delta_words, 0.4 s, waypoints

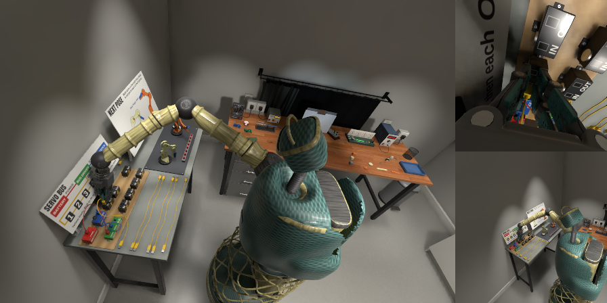R -493 1076 649, -3 96 -27, 100 0 -9, 13. Base. Camera 1140, 10 70 71, 99 -15 0

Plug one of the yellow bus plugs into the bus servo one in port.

R down 5 away 1 tipaway 0 close 13 B500500500
